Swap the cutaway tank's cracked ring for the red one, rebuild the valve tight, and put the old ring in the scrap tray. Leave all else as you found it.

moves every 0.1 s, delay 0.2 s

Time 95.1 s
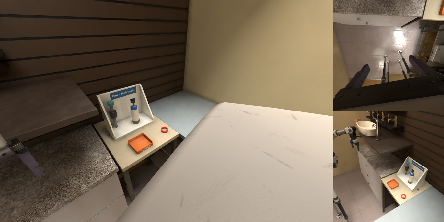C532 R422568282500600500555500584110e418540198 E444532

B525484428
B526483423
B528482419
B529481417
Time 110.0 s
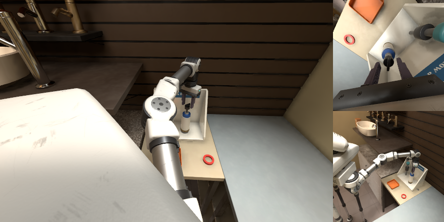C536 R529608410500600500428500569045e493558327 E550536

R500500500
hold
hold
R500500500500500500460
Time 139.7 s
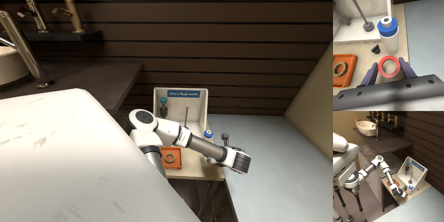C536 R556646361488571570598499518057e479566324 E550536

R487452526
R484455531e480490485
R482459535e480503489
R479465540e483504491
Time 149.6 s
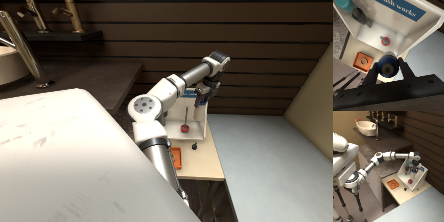C536 R541594397488598516580500561053e486555324 E550536

R478486523501490500500
R485496517501493501500
R493501509
R497501503500499500500
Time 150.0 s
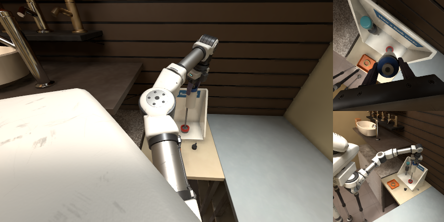C536 R531583408486598514569500573053e494551325 E550536

hold
hold
R501507501
R501514501
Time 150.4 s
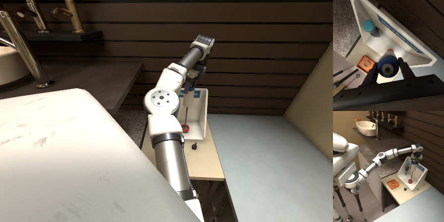C536 R529584410485598514566500575053e496551325 E550536

R500518501
R499519500
R499527500
R500537500
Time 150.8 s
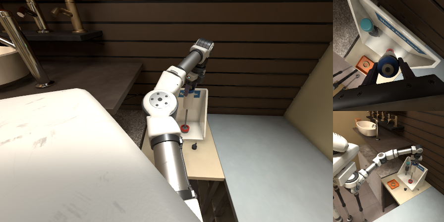C536 R529587410485598514566500575053e495553326 E550536

R500548500
R500554501
R500555501
R500551500
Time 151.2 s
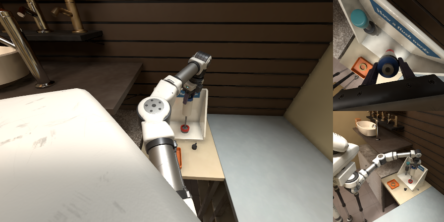C536 R529603410485598514566500575053e490560326 E550536

R500540500
R500528500
R500517500
R500511500
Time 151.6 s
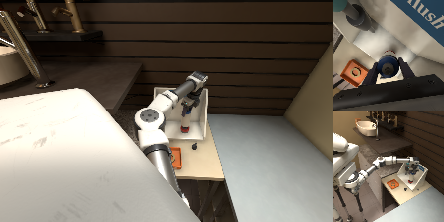C536 R529623410485598514566500575053e487569327 E550536

R500505500
hold
hold
R500501500500500500515
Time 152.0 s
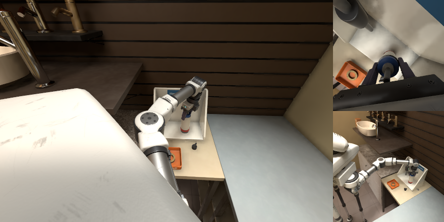C536 R529628410485598514566500575053e486572328 E550536

hold
hold
hold
hold
R499500500
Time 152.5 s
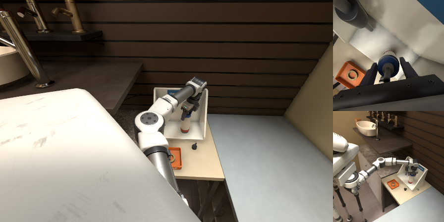C536 R529628410485598514566500575061e486572328 E550536

hold
R500500500
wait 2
R500487500
R500474500
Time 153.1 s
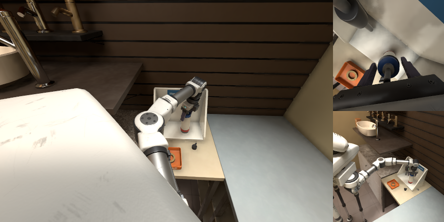C536 R529628410485598514566500575068e486572328 E550536

R500463500
R501461498500498500500
R502468493499490499500
R505479485498480498500
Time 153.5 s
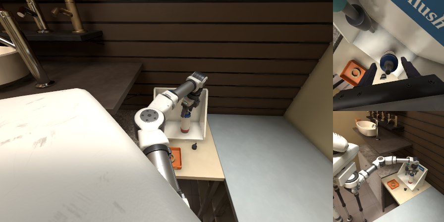C536 R529620410485598514566500575068e487568327 E550536

R508491475497468496500e497499499
R511498468498458494500
R512508464498451493500
R513515464499449493500
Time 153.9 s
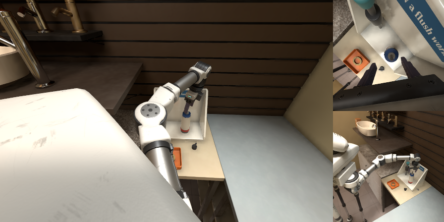C536 R531610405485599508545500589068e488563327 E550536

R514525465500449493500
R513532466501451493500
R511542470501457494500
R509547476502464495500
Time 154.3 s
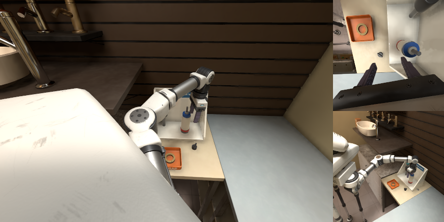C536 R536615390492600499478499597068e480567325 E550536

R507551484502474496500
R505550490501483498500
R502542495500491499500
R501531497500496499500
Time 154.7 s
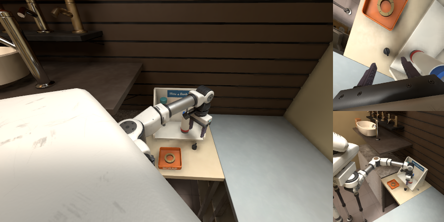C536 R540634380499600500433500574068e471577322 E550536

R500517499
hold
hold
hold
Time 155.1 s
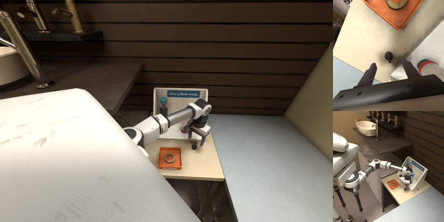C536 R541647378500600500426501568068e470584321 E550536

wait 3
R500508501500501501460
R499516501500501501460
R499521501500501500460
R500519501501501500464
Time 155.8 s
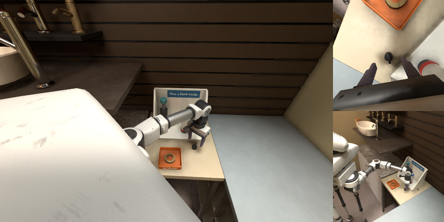C536 R541649379500600500427500568065e471584321 E550536

R500515500
R500511500
R500506500
hold
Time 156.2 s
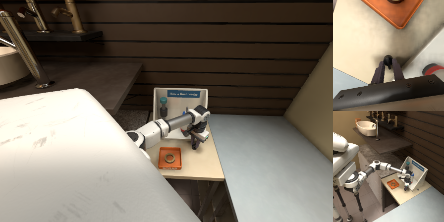C536 R541656379500600500428499569022e471587321 E550536

hold
hold
hold
R500500500500500500478
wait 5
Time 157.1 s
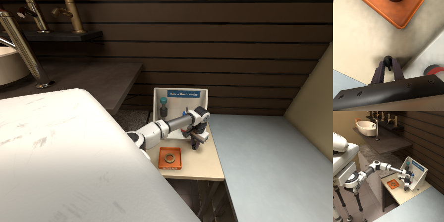C536 R541657379500600501428499569021e471588321 E550536

hold
hold
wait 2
R500488500
R500474501500499500500e499492500
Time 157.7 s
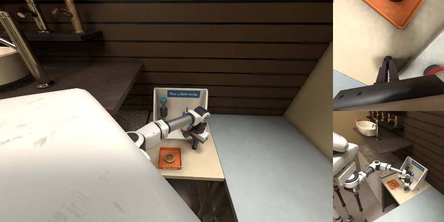C536 R541657379500600501428499569006e471588321 E550536

R499459503500493499500e498483500
R498453506499486499500e501479502
R496448510499477500500
R495448515500469500500
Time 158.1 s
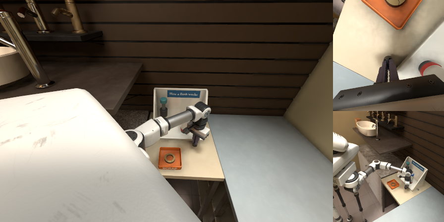C536 R541648379500600501425500567006e471584321 E550536

R494452519500461500500
R493454522500455500500
R492459523500451500500
R491463523501450500500
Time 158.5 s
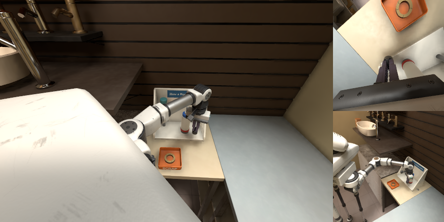C536 R538628385500600500405500531006e473574322 E550536

R491468524501449500500
R491471524501449499500
R491475524500449499500
R491478524500449499500
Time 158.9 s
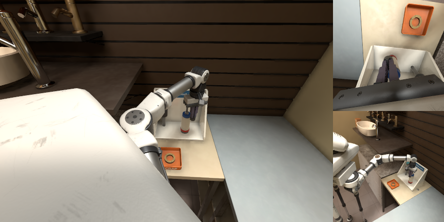C536 R535612394500600500407500463006e479566324 E550536

R492483524500451500500
R493487522501454500500
R494495517501463500500
R495501512500474500500
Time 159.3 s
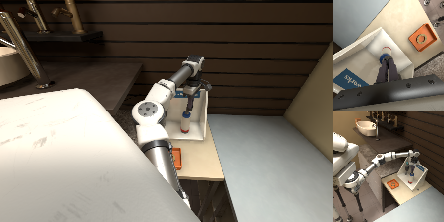C536 R531603404501600500454500411006e488561326 E550536

R497503507500487500500
hold
hold
hold
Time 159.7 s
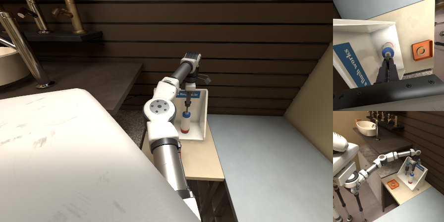C536 R529603410500600500492500400006e494560328 E550536

R500505500500500500500
R500509500
R500512500
R500510500
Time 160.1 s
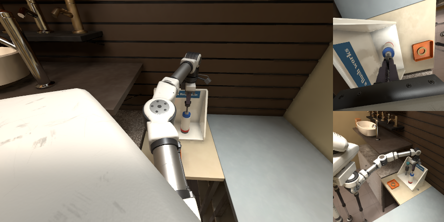C536 R529603410500600500492500400006e494560328 E550536

R500509500
R500506500
R500503500
hold
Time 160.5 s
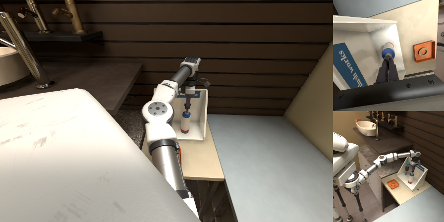C536 R529607410500600500492500400006e493562328 E550536

hold
R500503500500515500500
R500503500500532501500
R500503500500546501500
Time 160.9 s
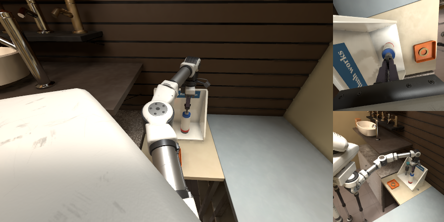C536 R529607410500600500492500400006e493562328 E550536

R500503500500554501500
R500503500500558501500
R500503500500558501500
R500503500501558501500
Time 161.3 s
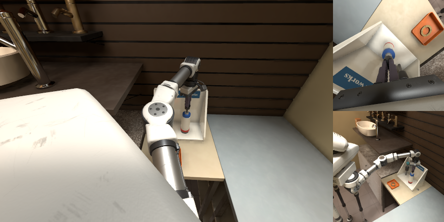C536 R529608410501600500432500426006e493563328 E550536

R500503500501558501500
R500503500501559501500
R500503500500559501500
R500503500500559501500
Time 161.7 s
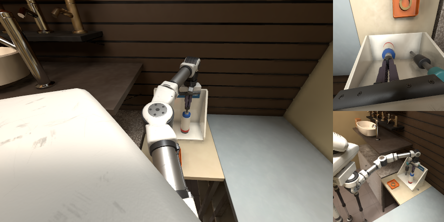C536 R529608410500600500400500497006e493563328 E550536

R500503500500558501500
R500503500500558501500
R501502500500558501500
R501502500500559501500
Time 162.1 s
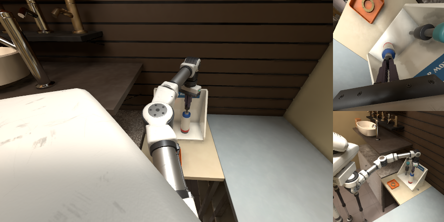C536 R529608410500600500422500563006e493564328 E550536

R501502500500559501500
R500502499500559501500
R500502499500557501500
R500502499500549501500
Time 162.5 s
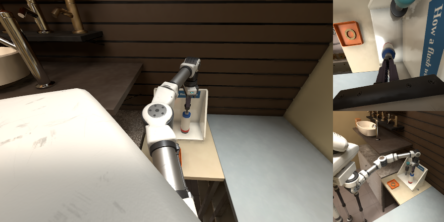C536 R529608410500600500492500600006e493564328 E550536

R501501499500539501500
R501501499500523501500
R501501499501510501500
hold
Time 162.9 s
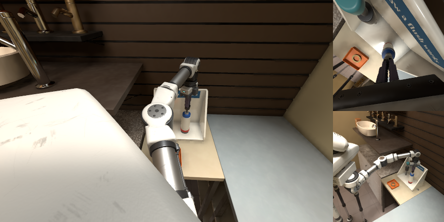C536 R529608410501600500560500580006e493565328 E550536

hold
R500500500500500500500
hold
hold
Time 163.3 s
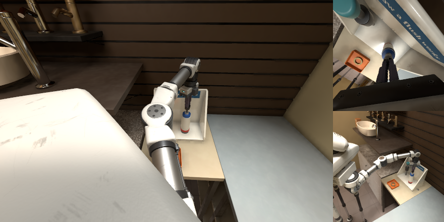C536 R529608410501600500563500578006e493565328 E550536

hold
R500500500500500500539
hold
hold
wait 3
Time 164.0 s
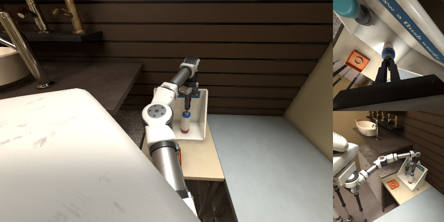C536 R529608410501600500563500578017e493565328 E550536

R501500500500499500500
R501500499500488501500
R500501499500473501500
R500501500500459500500
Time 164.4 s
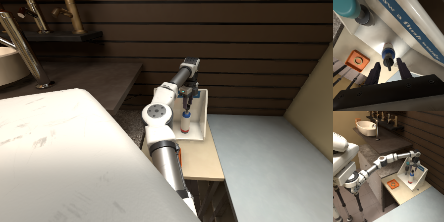C536 R529608410501600500563500578045e493565328 E550536

R500500500500451499500
R500500500500447499500
R500500500500447499500
R500500500500447500500
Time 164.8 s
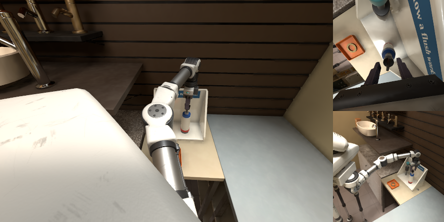C536 R530608410500600500517500598045e493564328 E550536

R500500500500447500500
R500500500500446499500
R500500500500446499500
R500500500500447499500
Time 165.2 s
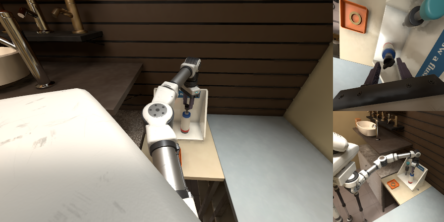C536 R530608410500600500446500584045e493564328 E550536

R500500500500447500500
R500500500500447500500
R500499500500447500500
R500500500500447499500
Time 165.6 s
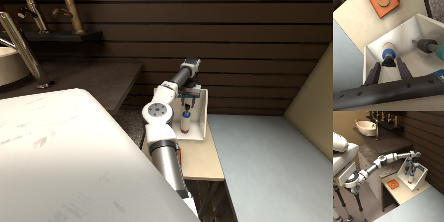C536 R529608410500600500403500525045e493563328 E550536

R500500500500447499500
R500500500500452500500
R500500500500460500500
R500500500500475500500
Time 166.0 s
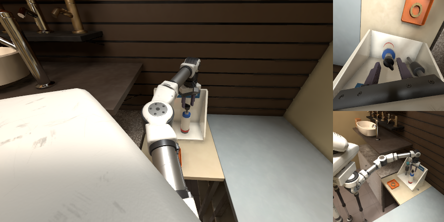C536 R529608410500600500412500452045e493563328 E550536

R500500500500489500500
R500500500
hold
hold
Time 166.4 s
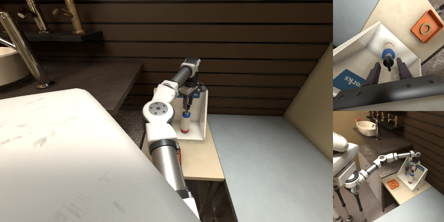C536 R529608410500600500437500422045e493562328 E550536

hold
R500500500500500500460
R500500500500500500460
R500500500500500500460
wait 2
R500500500500500500469
hold
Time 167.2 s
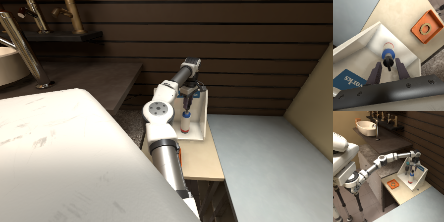C536 R529608410500600500437500422031e493562328 E550536

hold
R500500500500506500500
R500500500500520500500
R500500500500535500500
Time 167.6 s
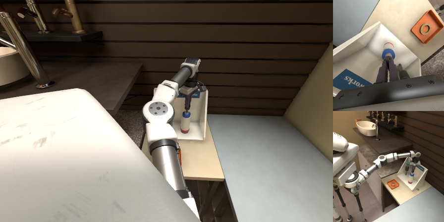C536 R529608410500600500437500422006e493562328 E550536

R500500500500545500500
R500500500500549501500
R500500500500551501500
R500500500500552500500
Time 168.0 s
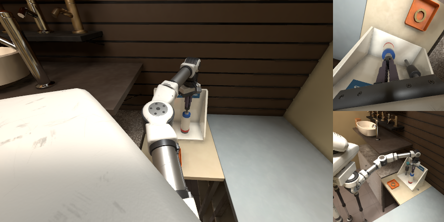C536 R529608410500600500411500455006e493563328 E550536

R500500500500552500500
R501500500501551501500
R501500500501551501500
R501500500500552500500
